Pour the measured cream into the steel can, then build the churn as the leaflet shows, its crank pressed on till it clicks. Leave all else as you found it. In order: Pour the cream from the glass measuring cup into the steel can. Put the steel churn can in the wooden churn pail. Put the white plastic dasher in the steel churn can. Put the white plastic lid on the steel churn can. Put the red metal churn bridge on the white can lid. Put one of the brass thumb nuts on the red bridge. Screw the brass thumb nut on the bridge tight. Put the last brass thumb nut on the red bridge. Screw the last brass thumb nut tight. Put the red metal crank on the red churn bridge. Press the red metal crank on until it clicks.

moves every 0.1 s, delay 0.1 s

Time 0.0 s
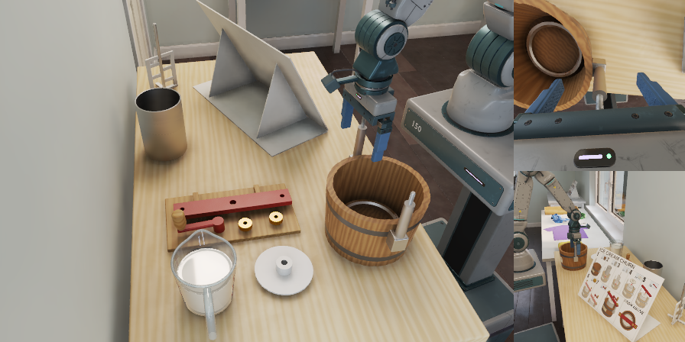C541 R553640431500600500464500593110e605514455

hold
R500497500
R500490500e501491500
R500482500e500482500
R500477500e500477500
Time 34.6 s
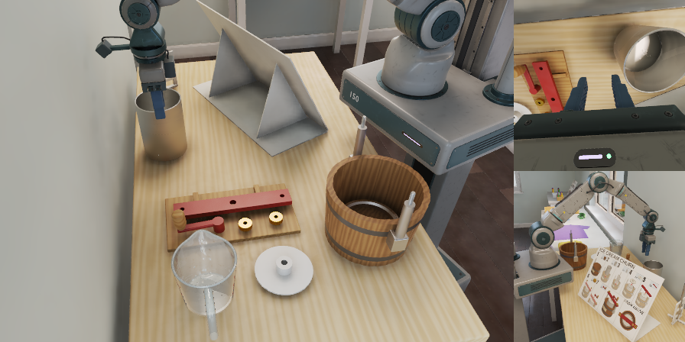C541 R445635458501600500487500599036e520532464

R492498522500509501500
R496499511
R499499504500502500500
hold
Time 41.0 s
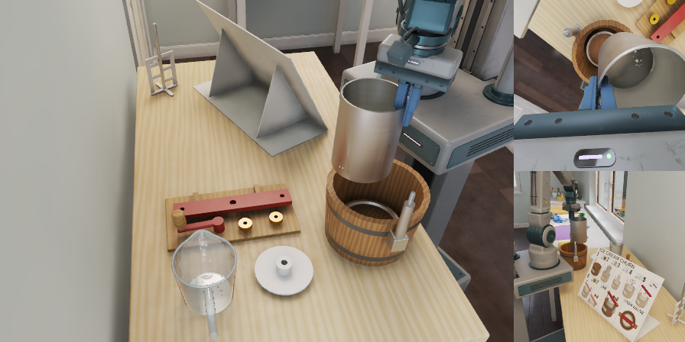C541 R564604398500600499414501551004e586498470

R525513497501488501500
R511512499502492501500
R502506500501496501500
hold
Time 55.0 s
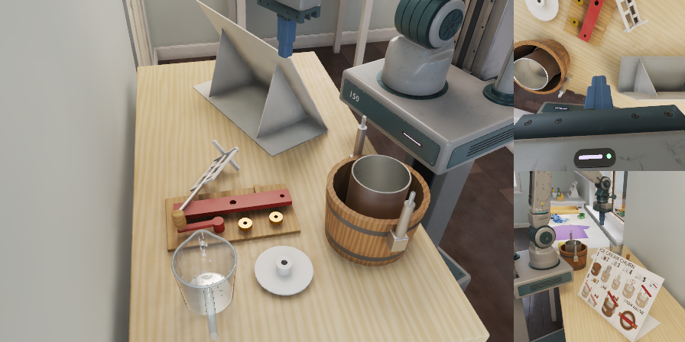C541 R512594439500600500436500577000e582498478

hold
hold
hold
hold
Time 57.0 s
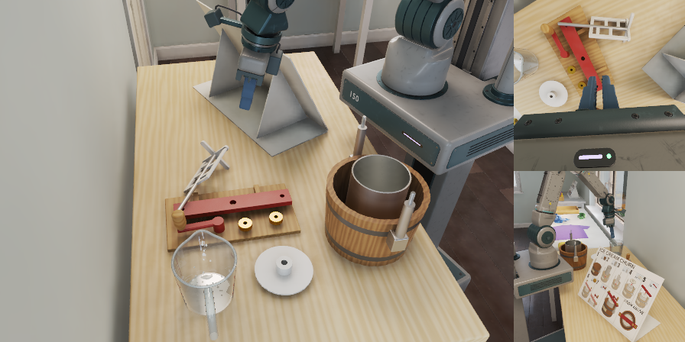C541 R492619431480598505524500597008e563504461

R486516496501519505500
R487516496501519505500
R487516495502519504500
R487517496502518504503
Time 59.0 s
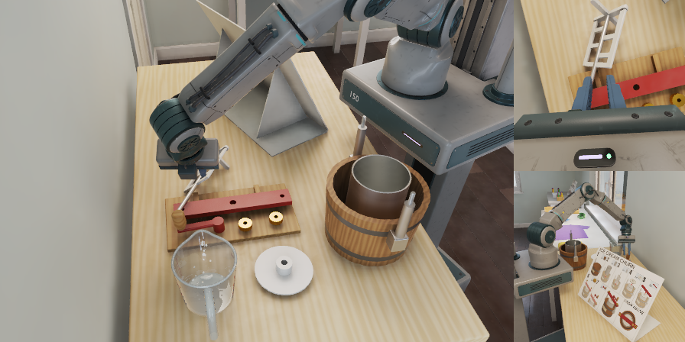C541 R466653423501586550600500497021e536552417

R490516496504518499500
R491514495504516499500
R493511497503512500500
R495507498502508500500
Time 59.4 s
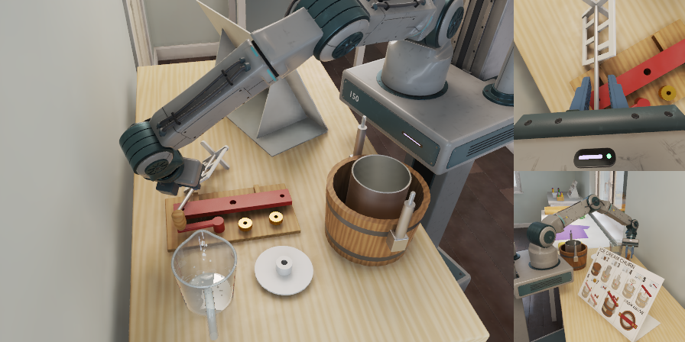C541 R462660420516583554596500471025e525571418

R498503499
R499502500500501500500
R500500500
hold
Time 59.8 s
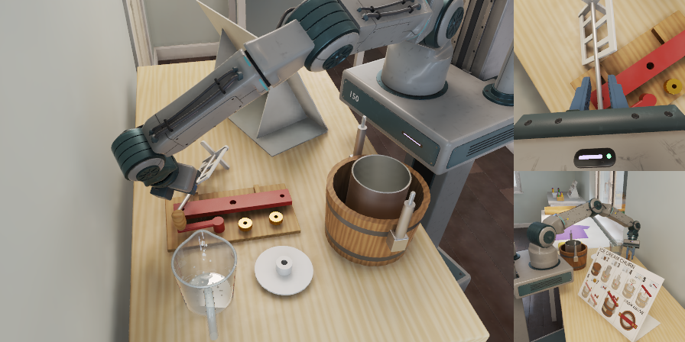C541 R462661420518582554595500467025e524574418

R500501501
R501508506
R502516512499499500500
R503520514
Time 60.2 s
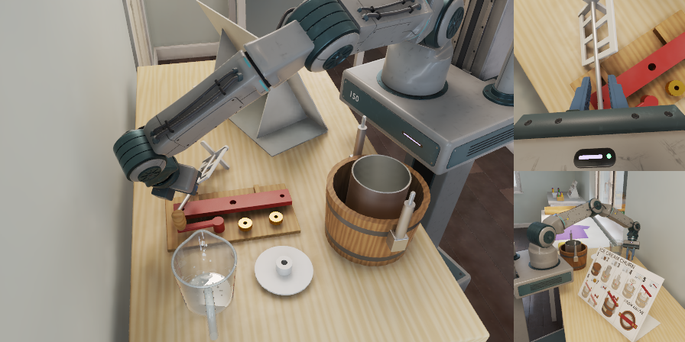C541 R462663422518583553595500468025e524574418

R503518512
R503515509
R502511507
R501506504
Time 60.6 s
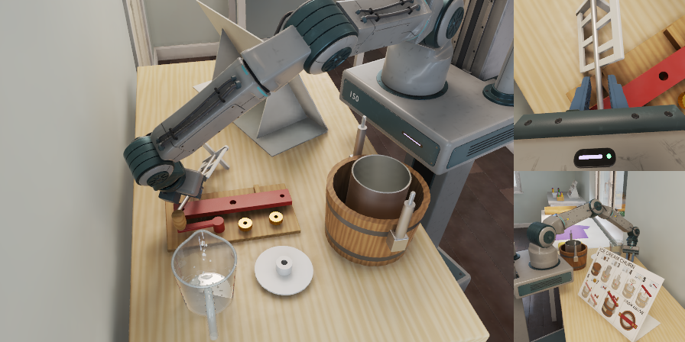C541 R463671427518583553595500468025e523575419

R501502502
hold
R500500500500500500475
hold
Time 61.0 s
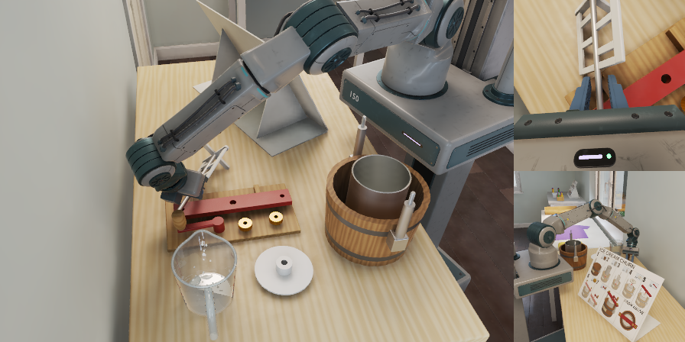C541 R463671427518583553595500468010e523575419

hold
hold
hold
hold
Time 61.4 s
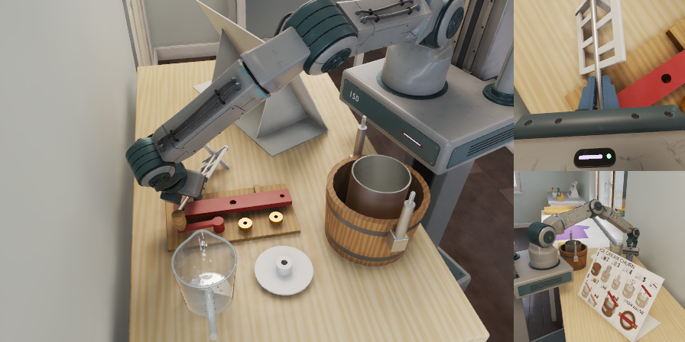C541 R463671427518583553595500468009e523575419

R500489500
R500477500499499499500
R500465499495496497500
R500459499492492494500
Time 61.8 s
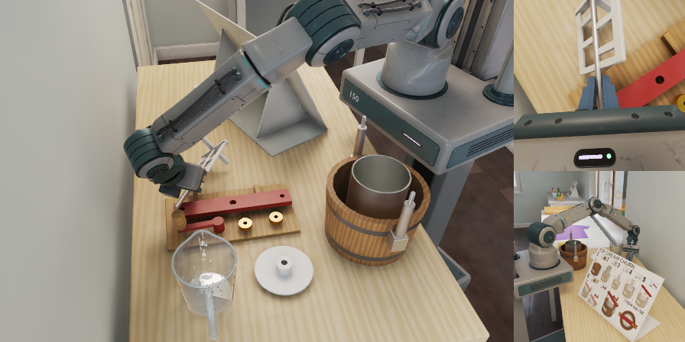C541 R463663427518584551596497471009e524568420

R500453498489489493500
R501451498488489492500
R502450498487489492500
R503452498487488491500
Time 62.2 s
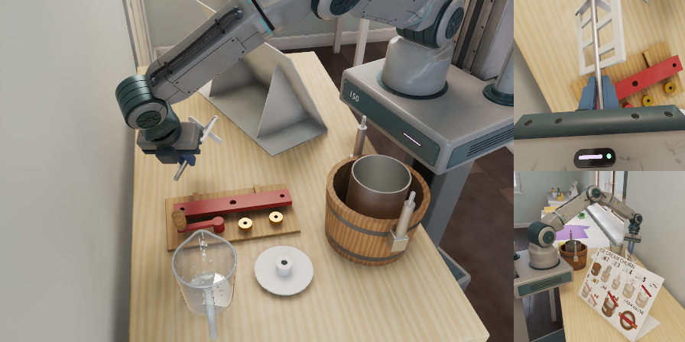C541 R463646426519590540598485486009e526554425

R504453497487488491500
R507456497488488491500
R510459497488488492500
R514462496488488492500
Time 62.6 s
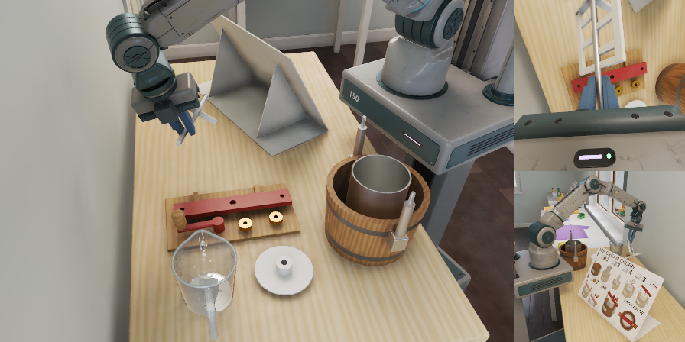C541 R466626425525593526596473508009e528540435

R517465495487489491500
R519468494487489491500
R522471494488488492500
R525473494488488492500
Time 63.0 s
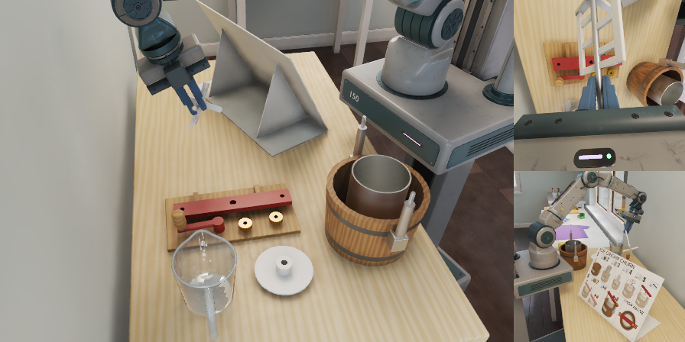C541 R474610422533594511588465533009e533527445

R529476493487488491500
R530479493487488491500
R533482493488488492500
R537484492488488492500
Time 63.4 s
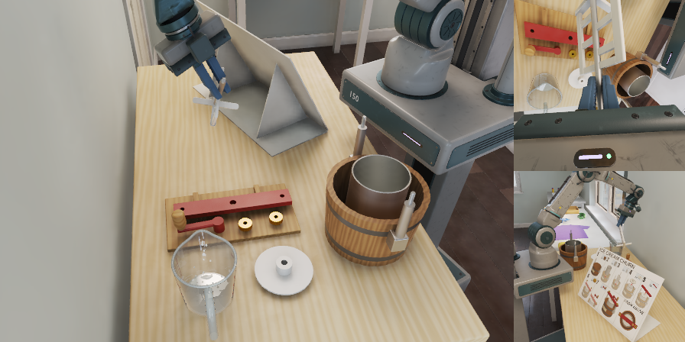C541 R487601419543590500575464555009e539520451

R540487491487488491500
R542490491487488491500
R545494491488488491500
R548496491488488492500
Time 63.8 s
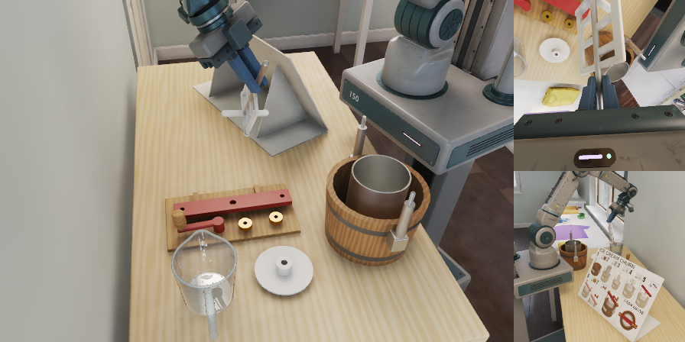C541 R505597415555583492560468574009e546513455

R550498490487488492500
R551499490487488491500
R551499490487488491500
R552499490488488491500
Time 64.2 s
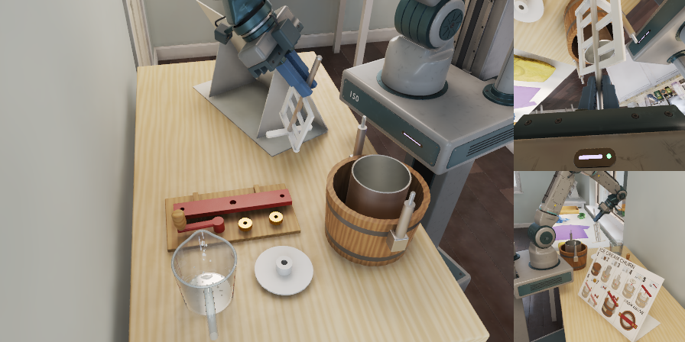C541 R524596411564575488544477587009e551510458

R552499491488488492500
R551500491487488492500
R548500491487489492500
R545500492489490492500
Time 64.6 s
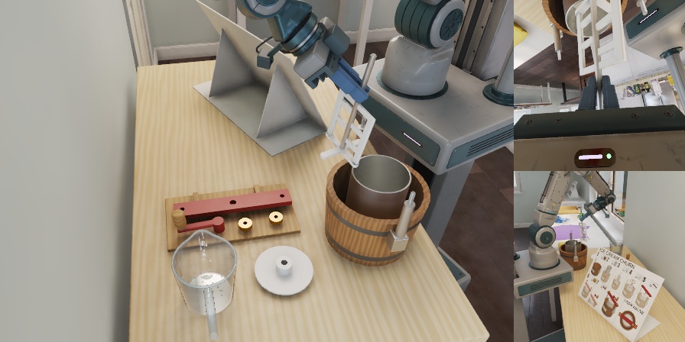C541 R549596406576563486524492597009e558506460

R535499494492492494500
R523499496495494496500
R510500498497497498500
R503500500
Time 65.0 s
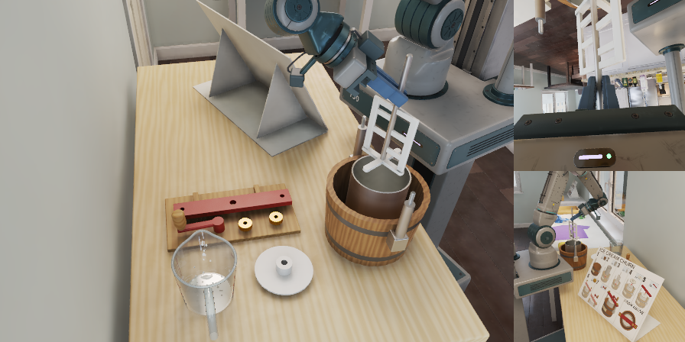C541 R559596404581557488515500599009e560506459

hold
hold
R499510500
R498520499
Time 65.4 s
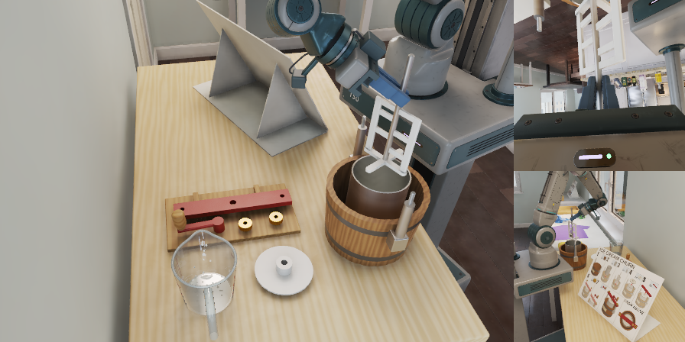C541 R560598404581557488515500599009e559506459

R499526499
R499529500
R500537500
R500545500
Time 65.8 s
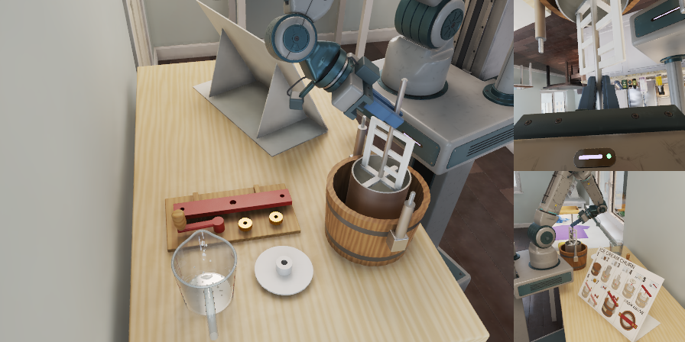C541 R559611404581557488515500599009e552511454

R500545500
R500540500
R500535500500500500500
R500531500
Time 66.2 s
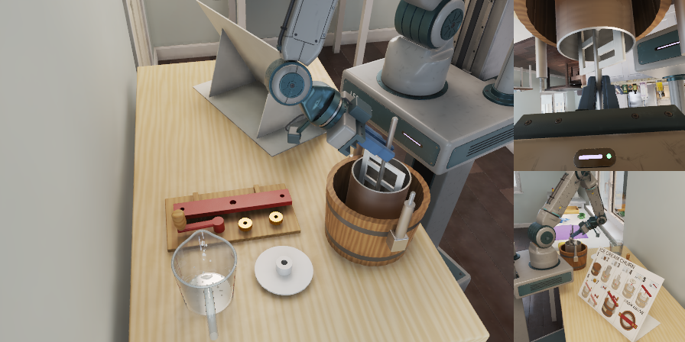C541 R559629404581557488515500599009e541520446

R499525500
R499520500
R500514501
R500510500
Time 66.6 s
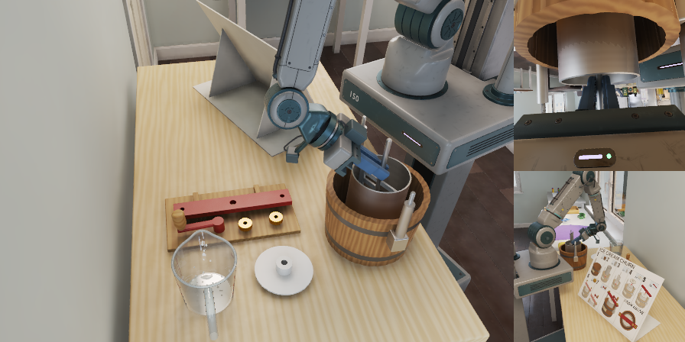C541 R559638404581557488515500599009e536526443

R500505500
hold
hold
R500500500
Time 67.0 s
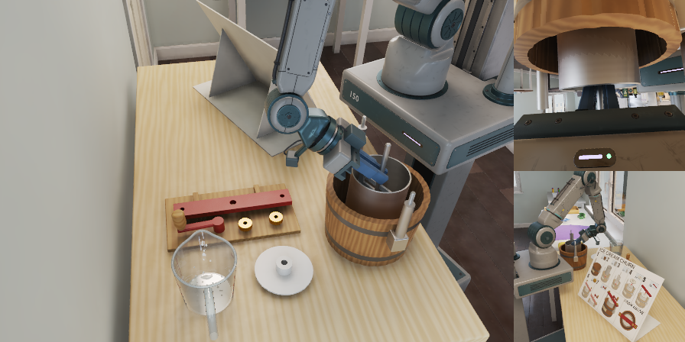C541 R559639404581557488515500599009e536527442

hold
hold
hold
hold
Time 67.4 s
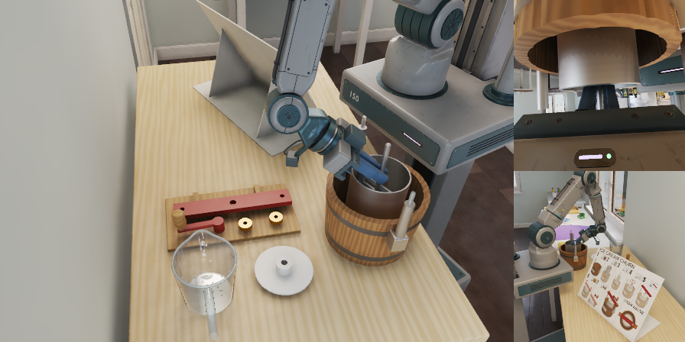C541 R559639404581557488515500599009e536527442

hold
hold
hold
R500500500500500500521
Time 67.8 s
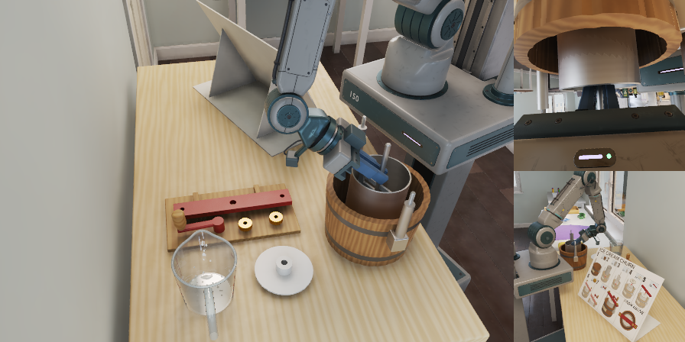C541 R559639404581557488515500599009e536527442

hold
hold
hold
R498498501
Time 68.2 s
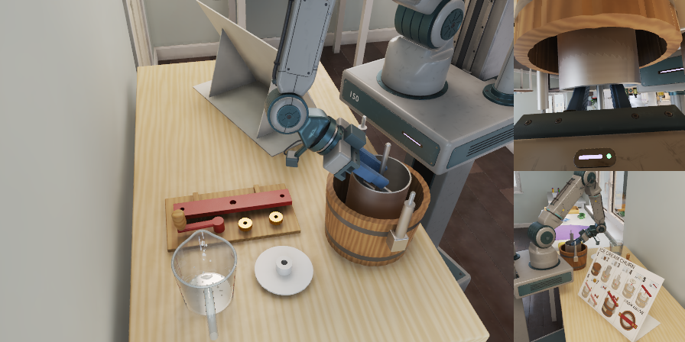C541 R559639404581557488515500599030e536527442

R490493502
R481487503
R475483504
R475483504500500501500
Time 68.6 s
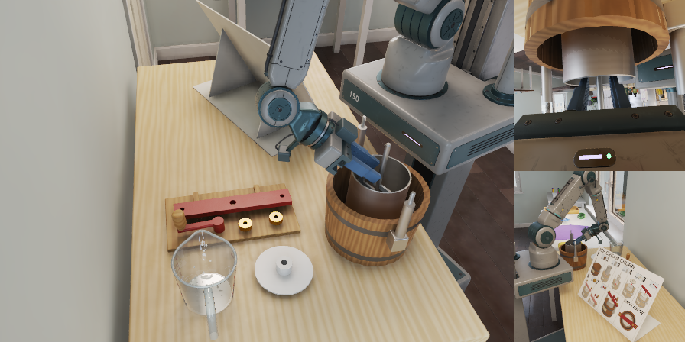C541 R554635405581557488515500599030e536526444

R483487502500498504500
R491493500501496507504
R491498495501493511500
R487502491501491515505
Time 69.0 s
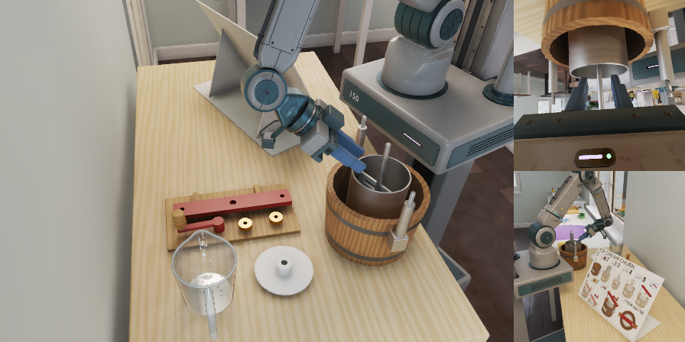C541 R546631405576565493509500600034e540522446

R480507485501491517500
R475512479500491517505
R469518473500490517500
R465522469499490517505
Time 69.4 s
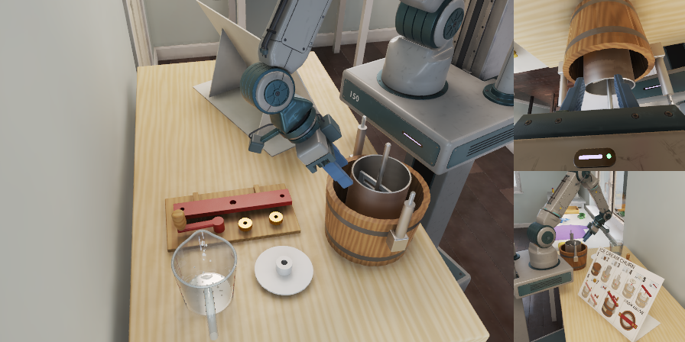C541 R536635397558582503495500600044e543523439

R465525470498490517500
R468525472497491517506
R472525475496491517500
R475525479496491517503
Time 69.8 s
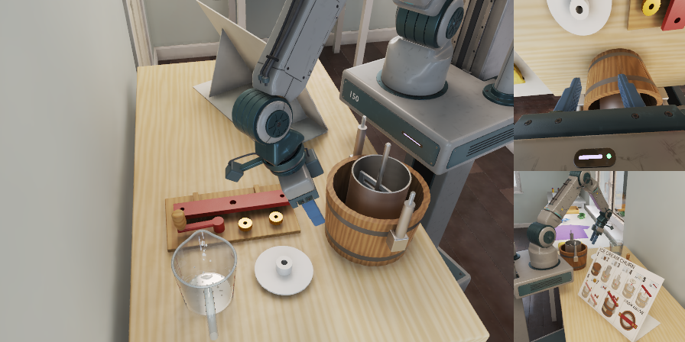C541 R522646385536593507481500598055e543530430

R479526483496490517500
R483526486495490517500
R487525490494491516500
R490523494494492514500
